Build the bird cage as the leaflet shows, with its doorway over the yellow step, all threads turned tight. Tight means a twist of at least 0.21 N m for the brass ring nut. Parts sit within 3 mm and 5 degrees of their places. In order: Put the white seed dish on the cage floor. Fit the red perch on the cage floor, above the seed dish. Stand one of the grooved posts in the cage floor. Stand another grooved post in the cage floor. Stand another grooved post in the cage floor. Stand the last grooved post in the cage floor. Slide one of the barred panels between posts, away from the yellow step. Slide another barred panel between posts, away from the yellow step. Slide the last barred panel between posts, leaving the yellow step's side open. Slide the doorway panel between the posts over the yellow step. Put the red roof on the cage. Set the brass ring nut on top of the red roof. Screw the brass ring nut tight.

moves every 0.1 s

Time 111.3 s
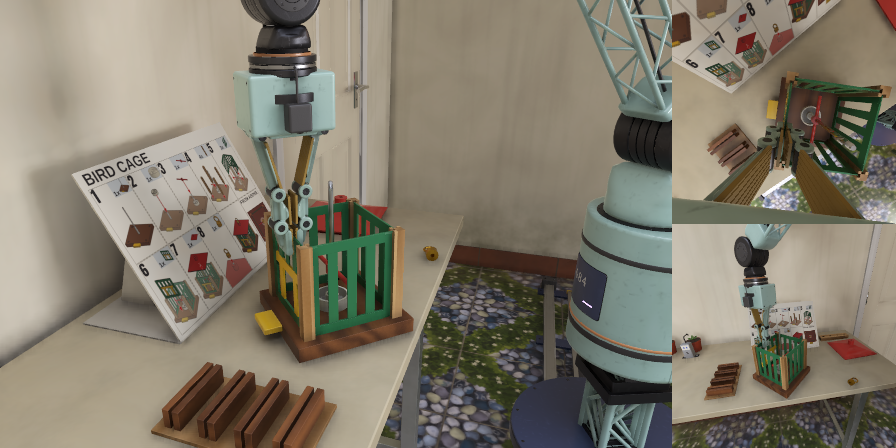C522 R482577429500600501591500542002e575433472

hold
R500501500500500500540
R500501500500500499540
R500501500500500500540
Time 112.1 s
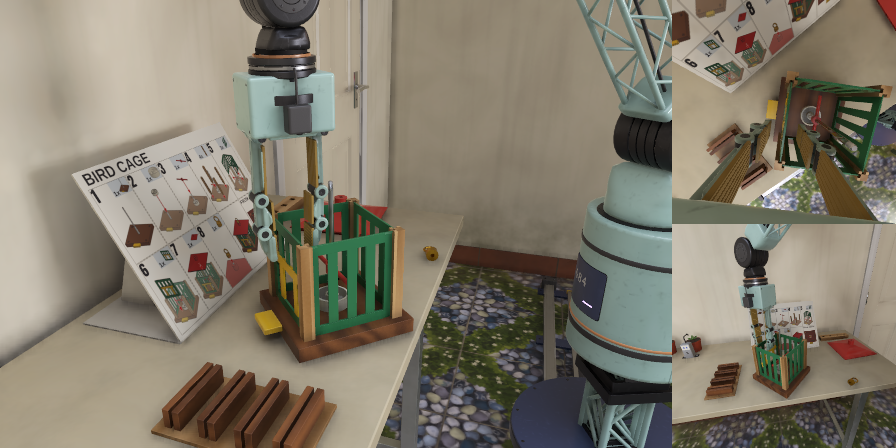C522 R482577429500600501591500542051e575434472

hold
R500494500
R500482500
R500468500
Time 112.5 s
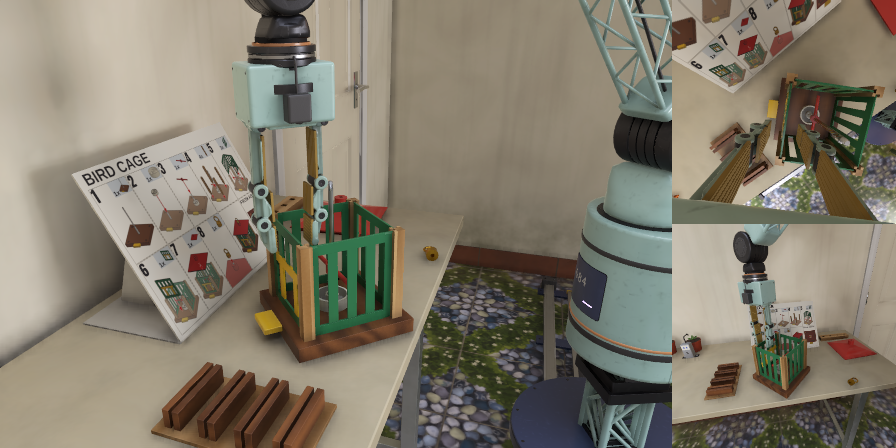C522 R482572429500600501591500542052e576432473

R500459500
R501453501
R501448502
R501446505
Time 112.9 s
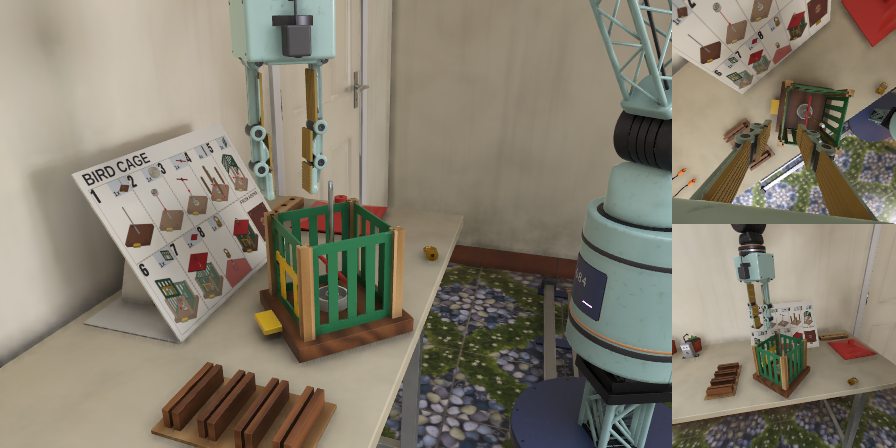C522 R482551429499600500591500542052e583427476

R501446508500498499500
R502448515500496499500
R503452523500495499500
R505467535501493499500
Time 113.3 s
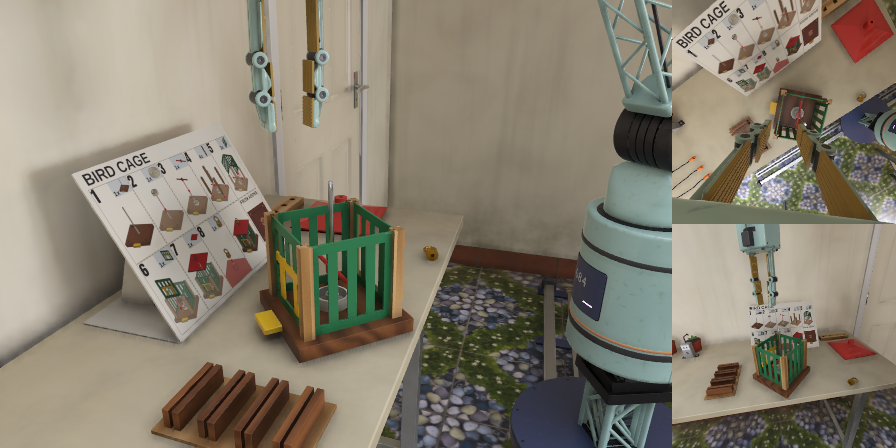C522 R484529437499600500588501547052e590421482

R506487547501490499500
R507505552500489499500
R508514554500488499500
R508520552501488500500
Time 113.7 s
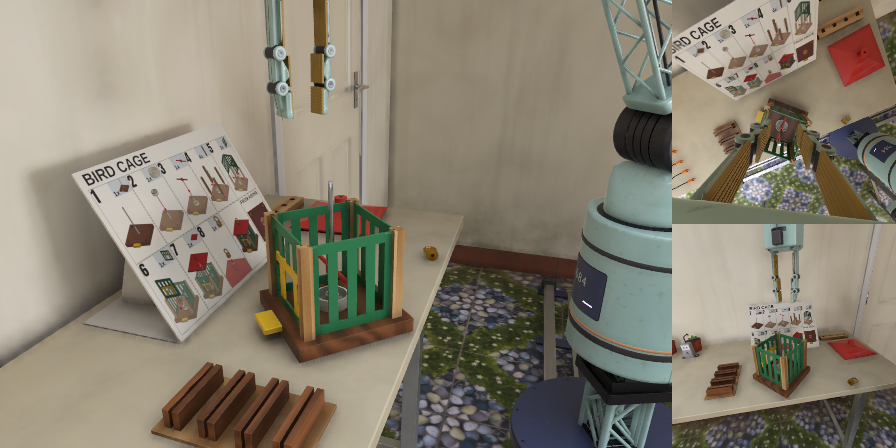C522 R487531460500600499579501562052e595415493

R508523550502488500500
R508526549502489500500
R507527548502489500500
R507528548502488500500
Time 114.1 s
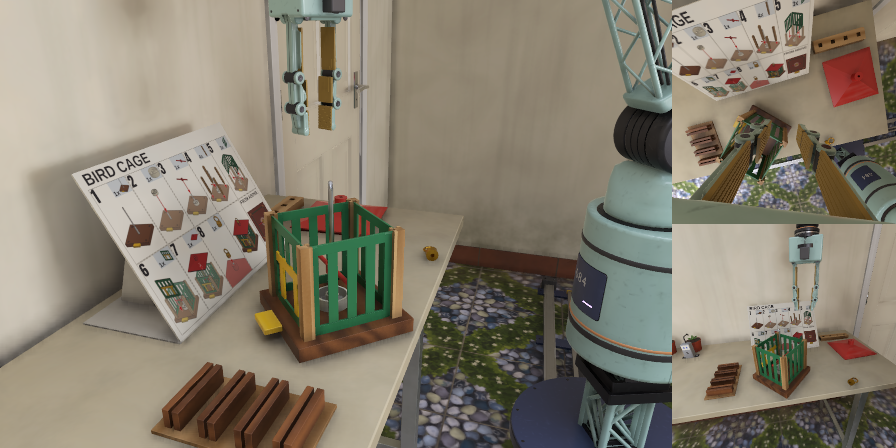C522 R490543481499600499567501575052e598413502

R507528547502488499500
R508529548502489499500
R507529548501489500500
R507529547501489500500
